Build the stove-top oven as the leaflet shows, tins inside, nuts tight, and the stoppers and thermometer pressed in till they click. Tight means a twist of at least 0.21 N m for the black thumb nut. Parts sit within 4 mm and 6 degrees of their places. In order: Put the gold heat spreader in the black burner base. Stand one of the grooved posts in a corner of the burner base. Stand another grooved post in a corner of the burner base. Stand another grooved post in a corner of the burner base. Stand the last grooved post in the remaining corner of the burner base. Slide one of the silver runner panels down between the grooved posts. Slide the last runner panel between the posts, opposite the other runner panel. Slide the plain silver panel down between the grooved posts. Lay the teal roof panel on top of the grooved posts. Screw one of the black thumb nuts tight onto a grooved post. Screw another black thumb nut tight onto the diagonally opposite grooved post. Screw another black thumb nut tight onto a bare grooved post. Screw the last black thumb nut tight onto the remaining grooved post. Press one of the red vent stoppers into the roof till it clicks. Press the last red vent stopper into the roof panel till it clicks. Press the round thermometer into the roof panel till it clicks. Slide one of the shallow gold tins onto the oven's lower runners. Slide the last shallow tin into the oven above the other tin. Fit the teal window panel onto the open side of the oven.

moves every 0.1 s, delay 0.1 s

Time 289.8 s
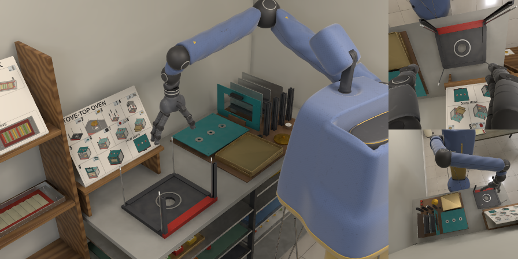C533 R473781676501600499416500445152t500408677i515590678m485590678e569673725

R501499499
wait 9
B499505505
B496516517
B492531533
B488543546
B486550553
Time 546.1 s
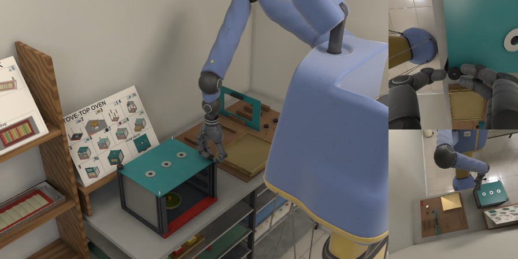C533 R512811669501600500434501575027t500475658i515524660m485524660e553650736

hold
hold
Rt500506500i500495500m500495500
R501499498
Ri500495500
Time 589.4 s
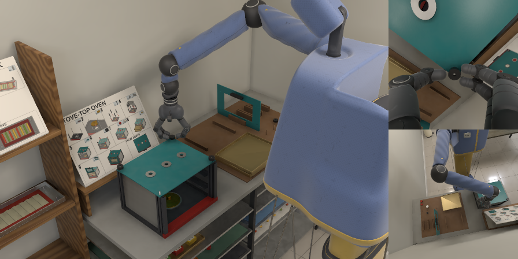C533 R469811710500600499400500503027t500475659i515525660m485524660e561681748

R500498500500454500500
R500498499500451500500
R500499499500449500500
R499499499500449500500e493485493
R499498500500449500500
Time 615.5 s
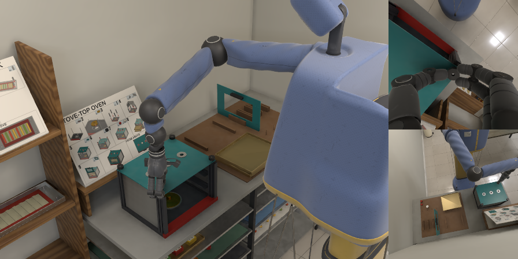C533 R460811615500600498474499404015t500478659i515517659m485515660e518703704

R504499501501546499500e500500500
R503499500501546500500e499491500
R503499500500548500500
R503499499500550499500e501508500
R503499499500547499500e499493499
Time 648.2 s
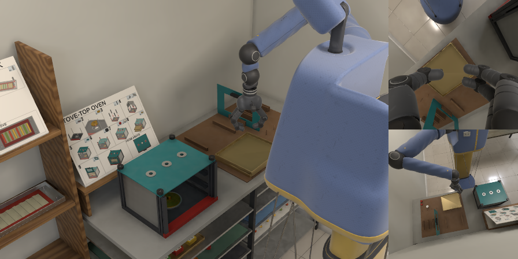C533 R557806721500600499400500493038t500469659i515530660m485530660e640673770

R545509548e569510491
R546510548e565510488
R545509547
R543507547e561521483
R544509547e556522482
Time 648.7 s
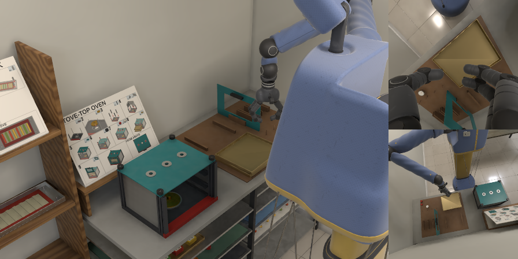C533 R581811747500600499400500493038t500469659i515530660m485530660e676678766

R546509548e547515482
R545508549501501500500e542506482
R545510548e536508483
R545509548
R545508548
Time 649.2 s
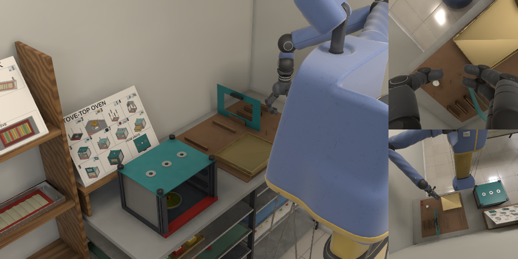C533 R604817773500600498400500494038t500469659i515530660m485530660e700685757

R546509548
R546509549
R545511549501501499500e509502494
R543516547e501501500
R538527542
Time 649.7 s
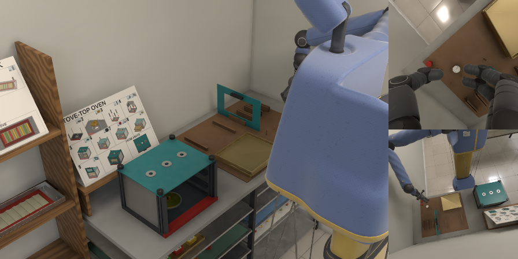C533 R628823800500600498400500494038t500469659i515530660m485530660e711688751

R533539535
R523547523
R513547513
R504538504
R500526499
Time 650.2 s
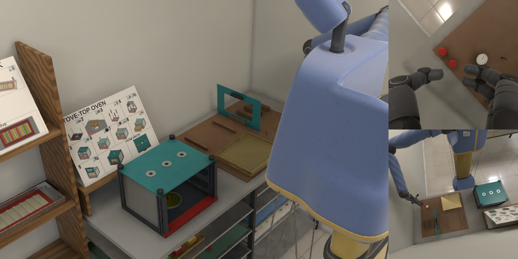C533 R643843816501600498400501495038t500469659i515530660m485530660e705692754

R499512497
R500503497
hold
hold
R499498499
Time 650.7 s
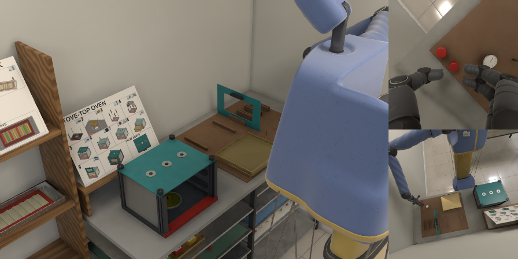C533 R643851816501600499400501495038t500469659i515530660m485530660e702694756

hold
hold
hold
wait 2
R499498498
R498497498
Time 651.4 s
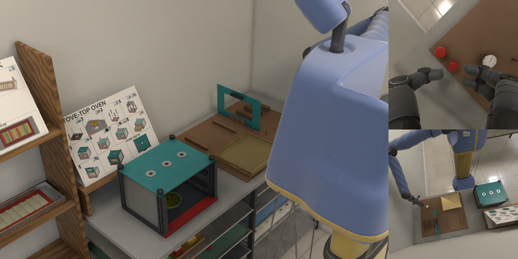C533 R643851817500600499400500495038t500469659i515530660m485530660e702694756

hold
hold
hold
R502507499e497510500
R503515499501500501500e497517501
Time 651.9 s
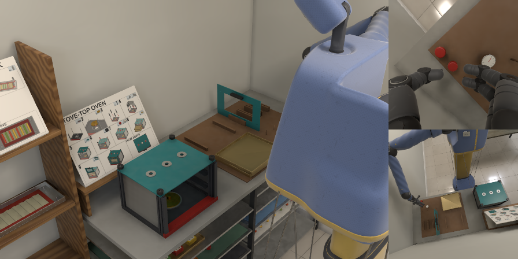C533 R642851817500600499400500495038t500469659i515530660m485530660e702694756

R503519498
R500516499
R499512499
R500508499
R500503498
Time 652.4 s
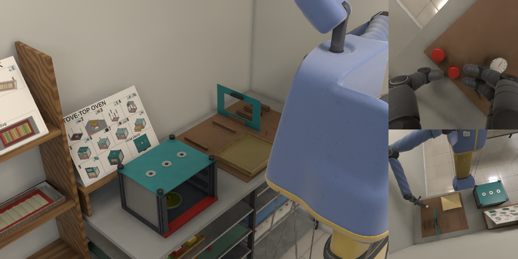C533 R643860817500600500400500495038t500469659i515530660m485530660e700700756

R500500498
hold
hold
Rt500508500i500492500m500492500
Rt500511500i500488500m500488500
Rt500511500i500488500m500488500
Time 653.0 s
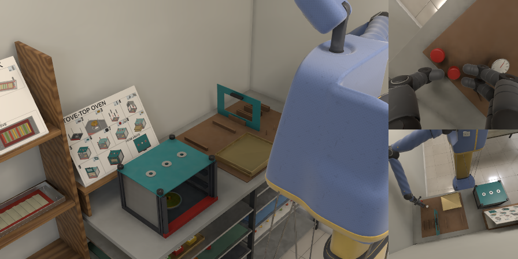C533 R643861817500600500400500495031t500472659i515526660m485526660e700700756

Rt500508500i500495500m500495500
Rt500506500i500495500m500495500
Rt500495499i500499499m500499499
Rt500495498i500498498m500498498
Rt500499498i500494498m500495498
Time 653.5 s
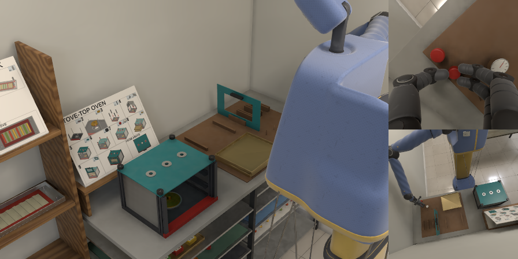C533 R643861817500600500400500495018t500478659i515519661m485518661e700700756

Rt500503499
Rm500496500
hold
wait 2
R501491499
R501483499
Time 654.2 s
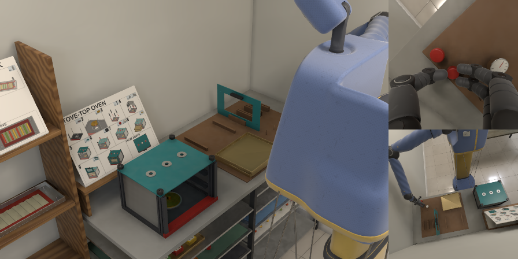C533 R643860817499600500400499494016t500477659i515516660m485516660e700700756

R500473498
R499465497t500503499i500497499m500497499
R496452495
R489445490500499500500
R474452477500498500500e508488497
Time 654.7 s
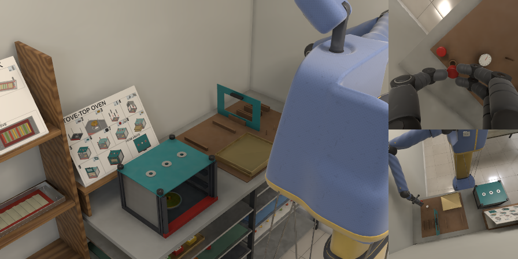C533 R642843816499600501400499495015t500478659i515515661m485515661e708696753

R459466464499496500500
R447477456499496500500
R445484453499496500500
R446488452499496500500
R447487452499496500500e475498514
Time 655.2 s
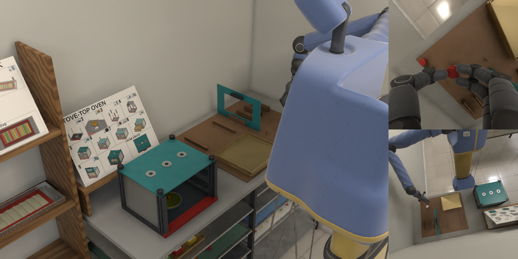C533 R620829797499600501401499488015t500477659i515515661m485515661e708692752

R447487452499495501500e470497516
R446487453499495501500e469495516
R447488453499496501500e466498516
R447487453499496501500e460498517
R447487454499496500500
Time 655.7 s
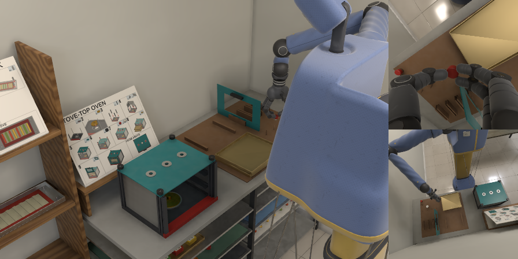C533 R592823772498600500402498481015t500477659i515515661m485515661e693690760

R447487454499496500500
R447487453499496501500e452498515
R448487453500496501500e447498513
R448486453500496501500e444496513
R448487454499496501500e442498510
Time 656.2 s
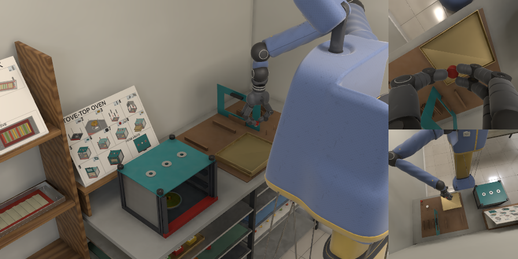C533 R565817748498600500404498474015t500477659i515515661m485515661e667689768

R447487454499495501500e440498507
R447487454500495500500e437500505
R448487453500496500500
R447487453499496501500
R448489453499496501500
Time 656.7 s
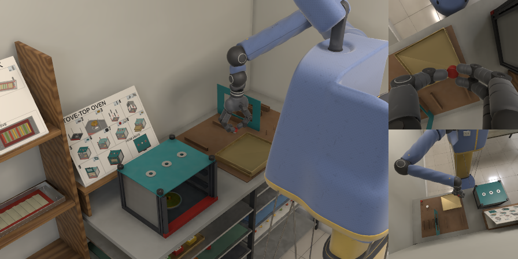C533 R538811724497600499406497467015t500477659i515515661m485515661e633687771

R448487454500496501500
R447487453500496501500
R448487453500496501500
R447487453499496501500
R447487454499496501500
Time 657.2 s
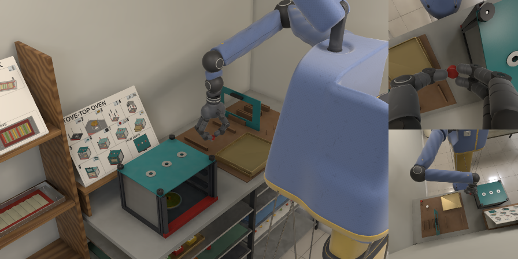C533 R510805700496600499409496460015t500477659i515515661m485515661e598688765

R448487454500495501500
R448488453500495501500
R447488453500496501500
R448488454500496500500
R449487454500496501500e441453458
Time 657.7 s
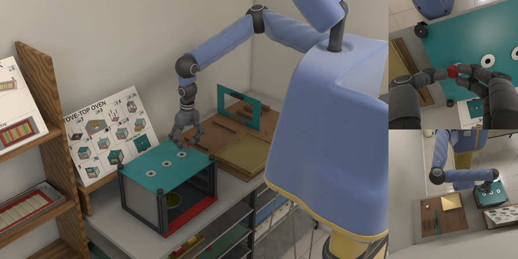C533 R483799676496600498412495453015t500477659i515515661m485515661e565688751

R450488455500496501500e444449455
R447486455500496502500e448468453
R448490453500496501500
R456505462500497501500
R466522471500497501500
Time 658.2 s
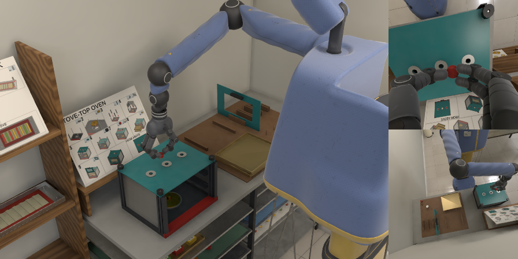C533 R457795653496600498416495447015t500478659i515515660m485515661e537675728

R481530484
R493527493e492518492
R500516499
hold
hold
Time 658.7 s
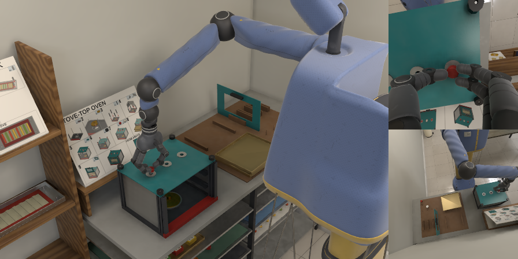C533 R449807647496600497417495445015t500478659i515515660m485515661e528683718

hold
hold
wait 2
R501500499
hold
R501500499
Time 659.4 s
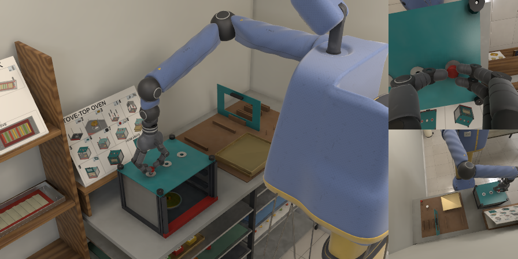C533 R450807647495600497417495445015t500478659i515515660m485515661e528683718

hold
hold
hold
R499499498502500500500t500504498i500496498m500496498
R499498498504501501500t500508496i500493497m500493496
R498498497504501501500t500513493i500490494m500489494
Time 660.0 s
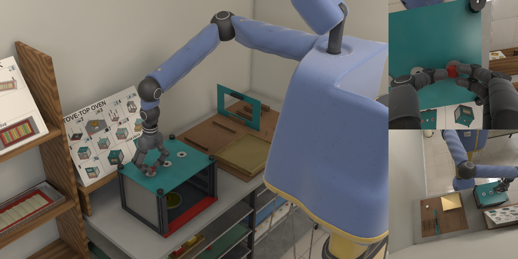C533 R450807647495600499417495445015t500478659i515515660m485515660e528683718

R499498497504500501500i500489494
R499500497503500501500t500514492i500488494m500488494
R500502498
R500503499t500513493i500489495m500489495
R500503499i500490495m500490495
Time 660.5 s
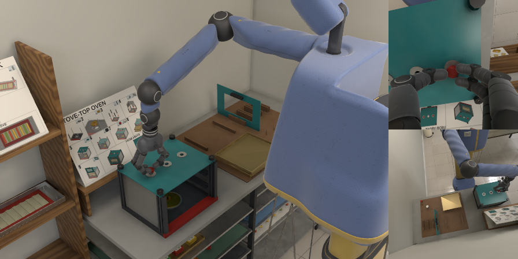C533 R449807647494600503416497445014t500477660i515514660m485514660e526682715

R500503499t500512494i500491496m500491495
R500505499t500511494
Ri500492496m500492496
hold
Rt500510495i500493497
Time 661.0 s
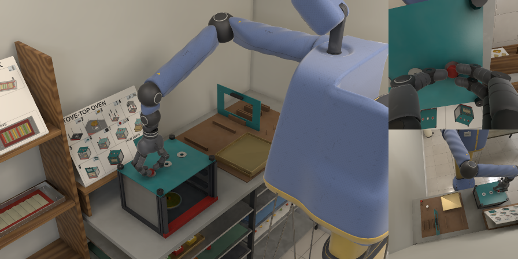C533 R449809646494600503416496445014t500478660i515515661m485514661e525683715

hold
R500500499
R500502499m500493496
R500504499t500509495
R500505499
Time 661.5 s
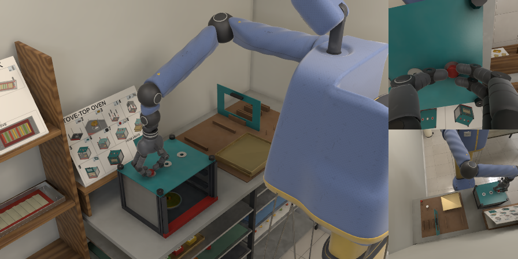C533 R449809646494600503416496445014t500478659i515515661m485514661e525683715

R500507500t500510495m500492495
R500508500t500511495i500490494m500490494
R500510500t500512495i500488494m500489494
Rt500515494i500486493m500486493
Rt500517492i500484492m500484492
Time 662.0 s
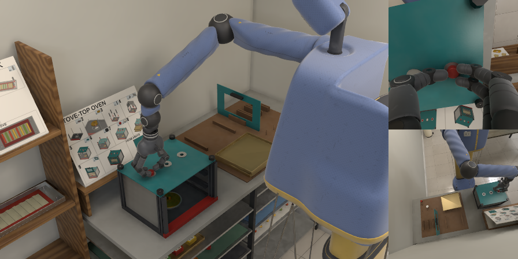C533 R449810646493600503416496445015t500478657i515516660m485515660e525684715

Rt500519491i500483491m500483491
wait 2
R500507500
R500505500
R500502500
R500500500
R500498500
R500497500t500517491i500484491m500484491
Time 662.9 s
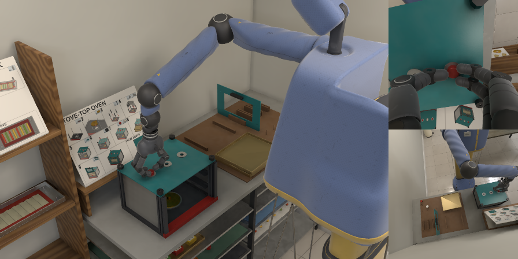C533 R449810646494600503416497445014t500479658i515516661m485516661e525684715

Rt500515492i500485492m500485492
R500497500t500514493i500486493m500486493
Rt500512494i500487493m500487493
Rt500511494i500488493m500489493
Rt500508496i500491495m500492495
Rt500503499i500497499m500497499
Rt500499500i500501500m500501500
Rt500498500i500502500m500502500
Rt500496500i500504500m500504500
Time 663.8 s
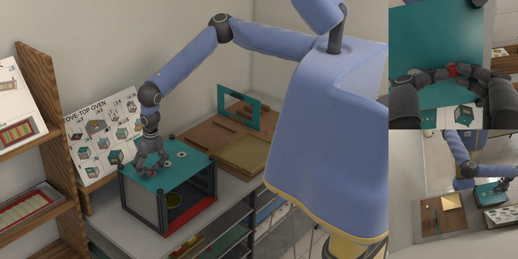C533 R449810646494600503416497445014t500479659i515516662m485516662e525684715

Rt500495500i500505500m500505500
R500499498t500489501i500513499m500513499
Rt500493500i500511498
Rm500508499
Ri500503499m500503499
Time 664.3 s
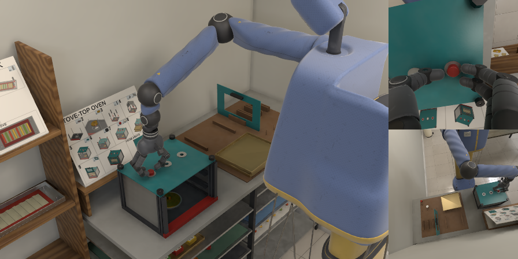C533 R449809647494600503416496445035t500469659i515527661m485527661e526684715

hold
Rt500501500
hold
Ri500499500
R500497499
R500486499e501490501
R502474500e504482504
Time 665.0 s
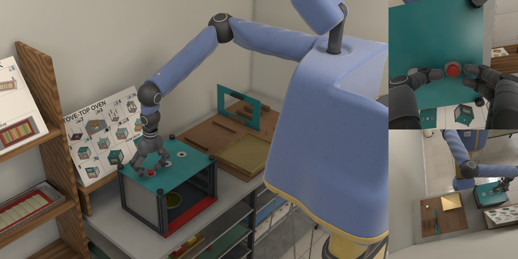C533 R449809647494600503416496445038t500469659i515530660m485529660e526684715

R512462507e511475511
R525461517e521471521
R539474530500500499500e531463529
R551494539e539475537
R557506543499500499500e546492543
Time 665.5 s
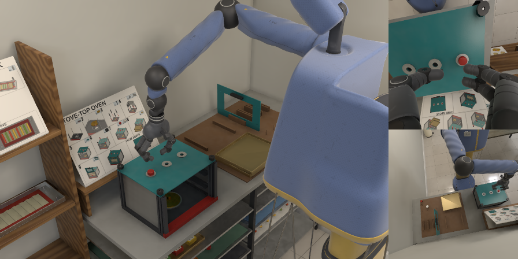C533 R458794654493600504416496446037t500469659i515529660m485530660e534669723

R557509543e550502545
R556509543499500498500e551505542
R555508541e553508540
R553508538e555514538
R551507537e554513533
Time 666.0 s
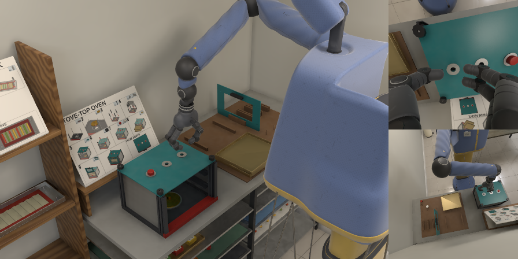C533 R487798677494600502416496445037t500469659i515529660m485530660e560668746

R551507538500500498500e557508531
R553508540e560504528
R555509541e565504526
R556508542500500499500e570506524
R556508541e573507521
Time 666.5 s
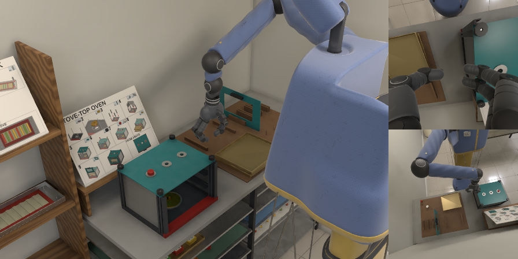C533 R514803699495600502416497445037t500469659i515529660m485530660e591671762

R555508541e572506516
R555509541500500498500e572508512
R556508542e575507508
R556508542e578508504
R555507542500501499500e575508499
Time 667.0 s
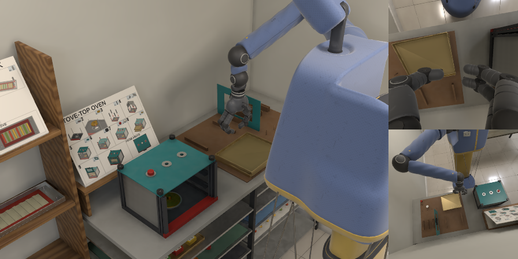C533 R543808722497600501416498445037t500469659i515529660m485530660e629674770

R555508541e573509495
R555508541500500499500e571508491
R555508541e571508488
R555508541e566509485
R555508542501500499500
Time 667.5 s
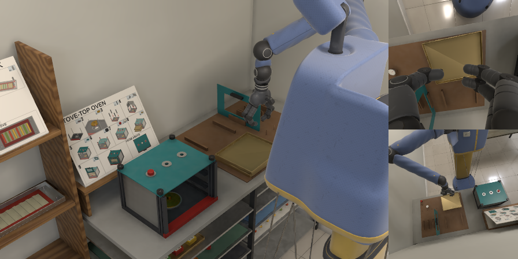C533 R572813745497600500416498445037t500469659i515529660m485530660e668678768

R555509542
R556508542500500498500
R556507541
R555508542
R555508542
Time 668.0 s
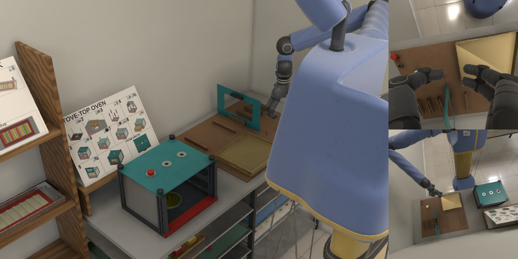C533 R601818768499600499416498445037t500469659i515529660m485530660e699684758

R555508542501501499500
R555508541
R555509542
R554510542500500499500
R551519539
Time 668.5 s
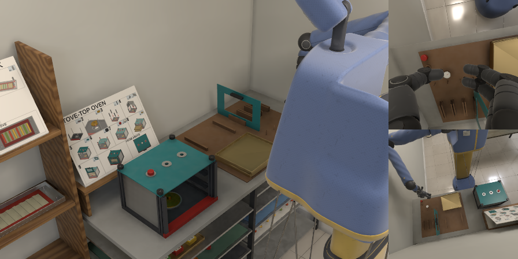C533 R630823791499600499416499446037t500469659i515529660m485530660e717689747

R546532534501500498500
R535544525
R522550516
R510544507
R503533501e481504513
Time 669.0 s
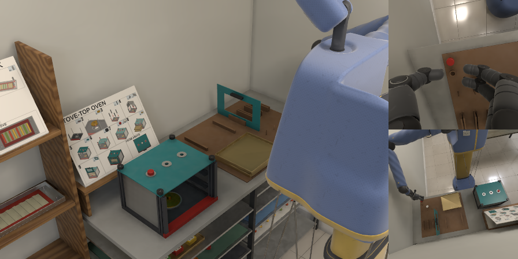C533 R651841807501600498416500446037t500469659i515529660m485529660e716692748

R499518498e486502509
R498505499e493502504
hold
hold
hold
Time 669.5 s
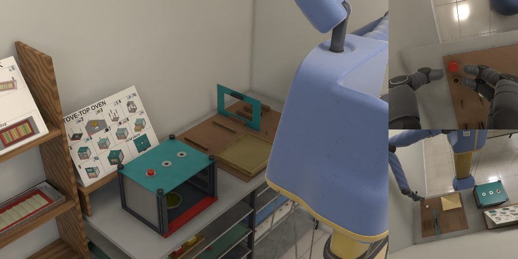C533 R652851808501600499416500446037t500469659i515529660m485529660e712693750

hold
R500498498
R499497498
hold
hold
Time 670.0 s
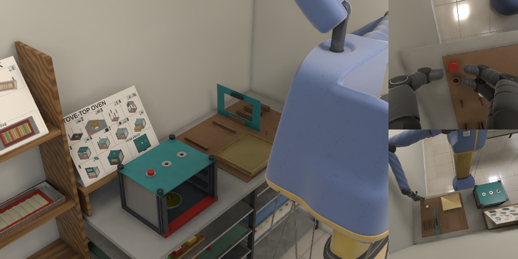C533 R652851808501600499416500446037t500469659i515529660m485530660e712693750

hold
R501507500500500501500e497512502
R502515500e495516503
R502518500e492514504
R500514500e491511505
